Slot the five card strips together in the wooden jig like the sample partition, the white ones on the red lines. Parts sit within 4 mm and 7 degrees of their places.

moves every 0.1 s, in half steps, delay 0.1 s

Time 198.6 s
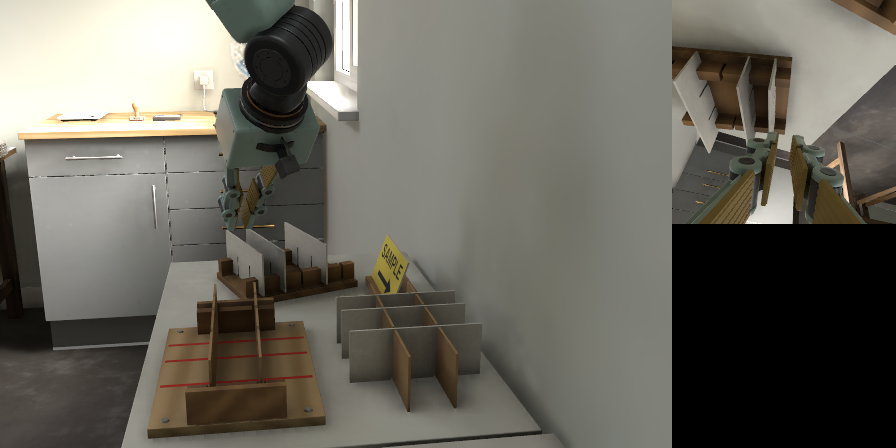C515 R464572538470576558410499456016e417419464

R501518542504498498500
R502514517503500499500
R500508507
hold
R500502500
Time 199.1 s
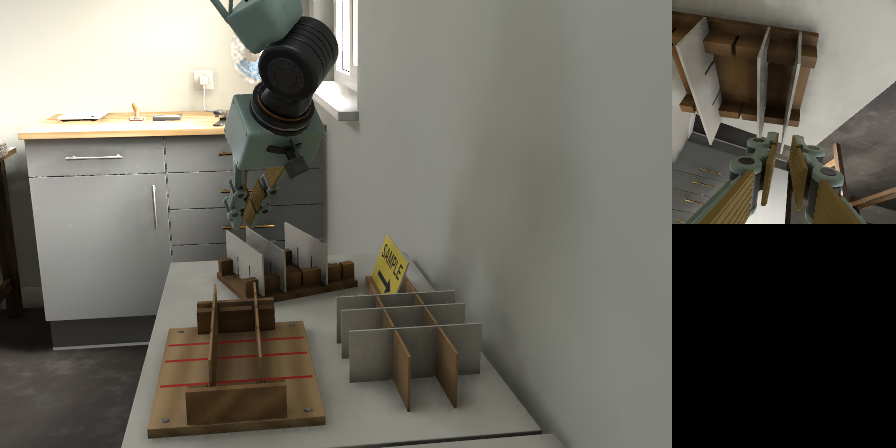C515 R464576546469576557412499453016e418423468

hold
hold
R500508500
R498518499
R500536500
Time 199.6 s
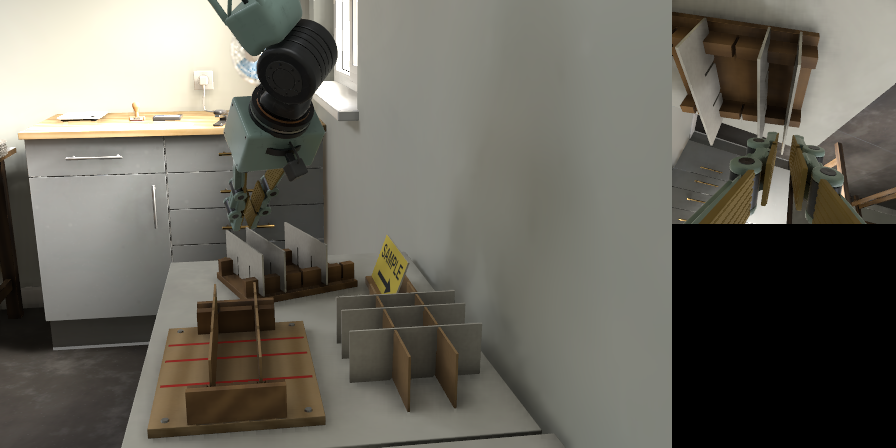C515 R464577546469576558412500453016e419424468

R500548500
R500542500
R500526500
R500508500
R500504500
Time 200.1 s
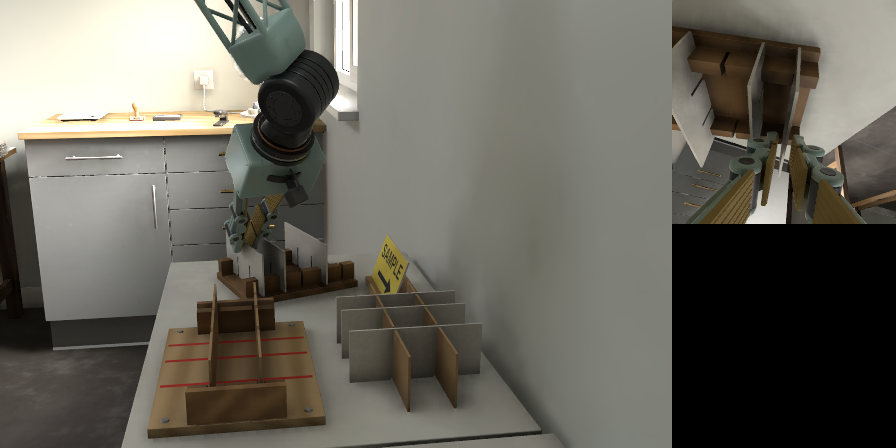C515 R464586546469575558412500453016e422429470

hold
R500500500500500500484
R500500500
hold
hold
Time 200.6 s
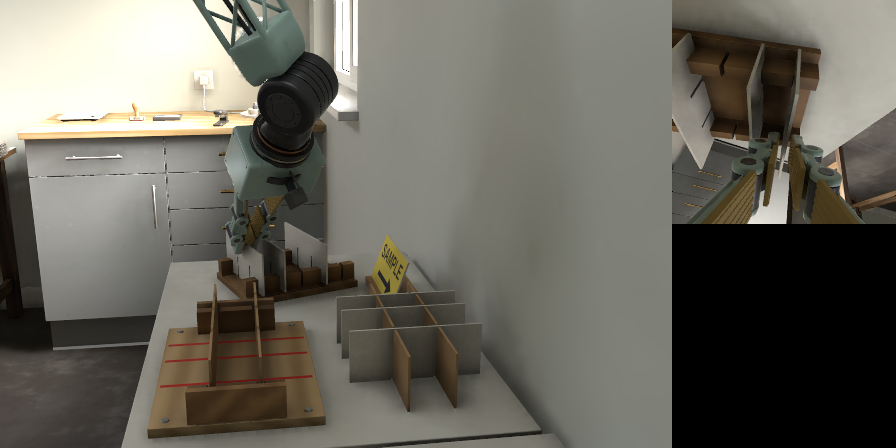C515 R464586546469575558412500453002e422429470

hold
hold
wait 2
R500490500
R500476500
R500446500
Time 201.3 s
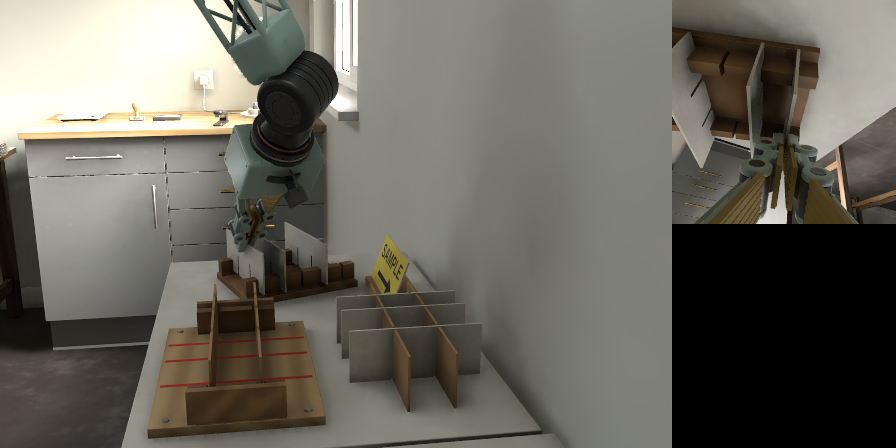C515 R464583546469575558411500454002e422428469

R501420498500502500500
R500408493498506499500
R501416487500512500500
R500442472502526501500
R503468455502542501500
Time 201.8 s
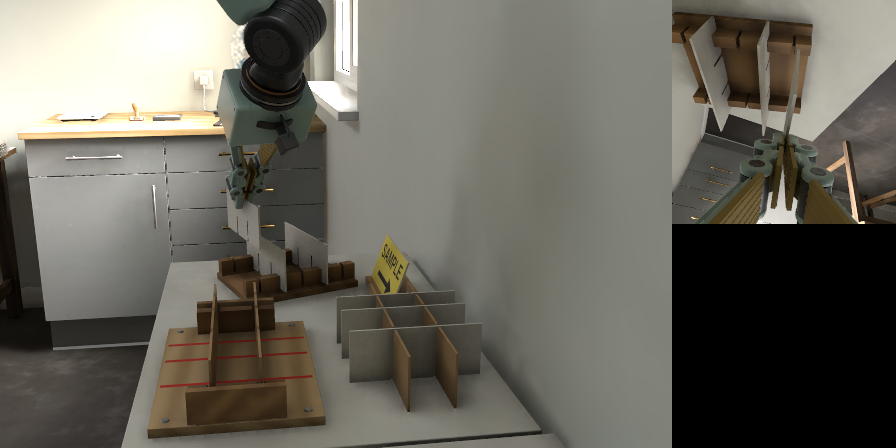C515 R464564543477576561407500463002e410411463

R503488442502554501500
R502496436500558500500
R502500436497558501500
R503500439497556501500
R501500445497550501500
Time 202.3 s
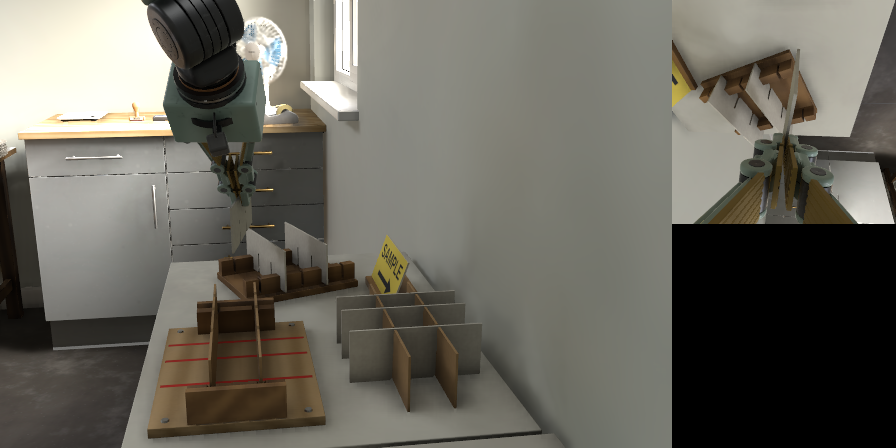C515 R465562527510574566401500515002e399397453

R502502453497546501500
R502500457496542502500
R502500457497542501500
R502500457497542501500
R502500460496540500500
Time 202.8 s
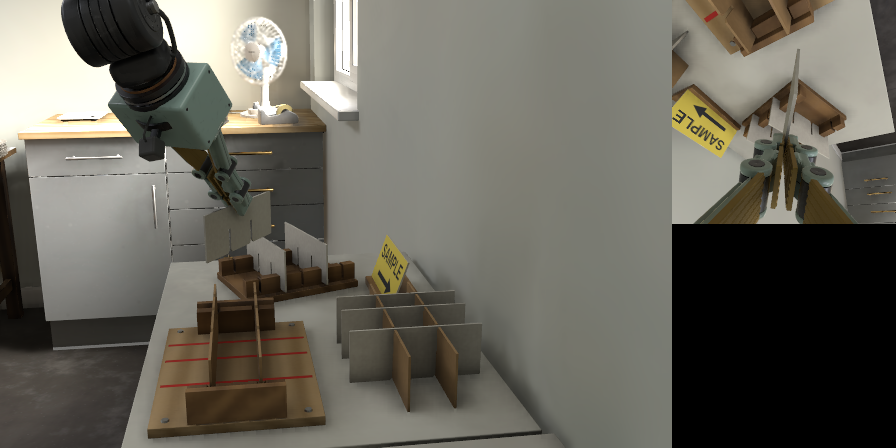C515 R465562514535575557415499553002e392391451

R503500463497540501500
R504498461498542499500
R505498459498542499500
R502498460497542498500
R504498461497542498500
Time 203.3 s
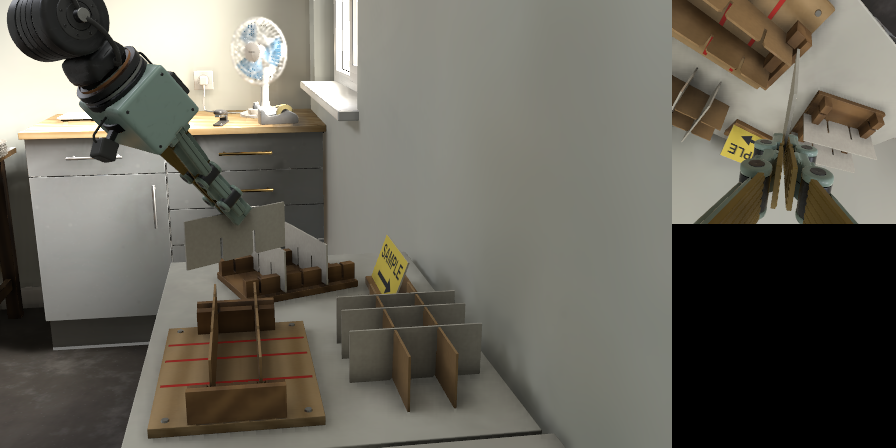C515 R465562502552575540440499580002e385387454

R505498459498542499500
R506502457497544501500
R506502457498546499500
R504506461497544498500
R504516465497536498500
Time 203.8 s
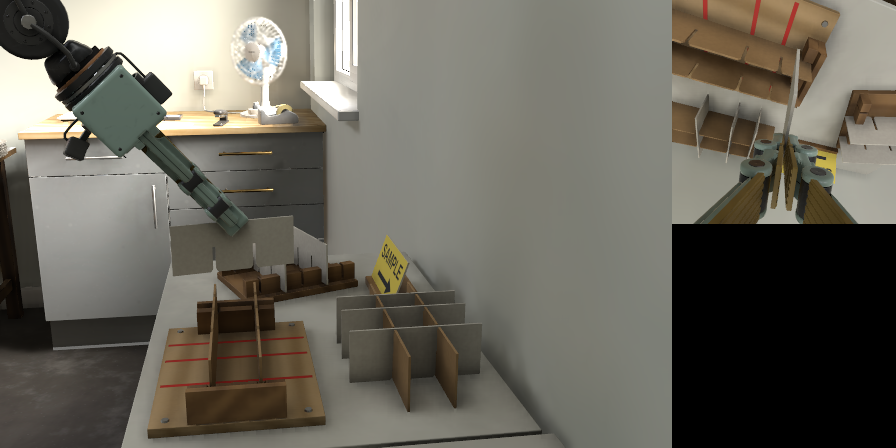C515 R465563490563576518475498597002e381386460

R504522477497526498500
R506520490497514498500
R504510500498506499500
R502504504
R502502504
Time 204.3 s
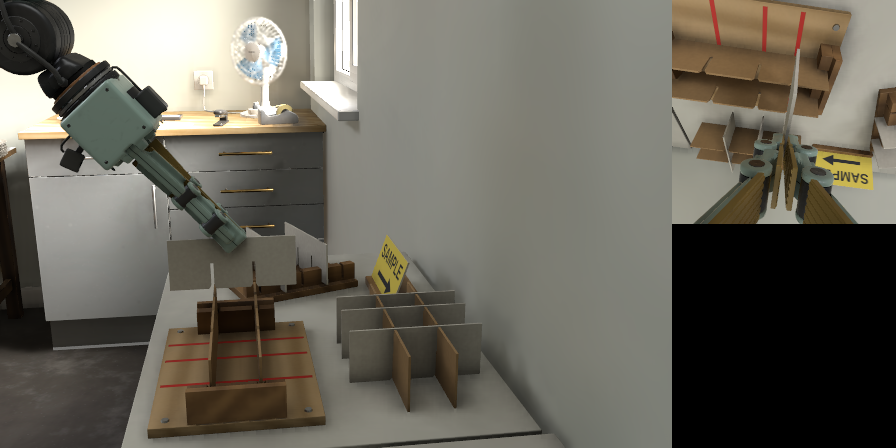C515 R466567486565576508487500599002e383389465

hold
hold
R502506501
R502512501
R502518501
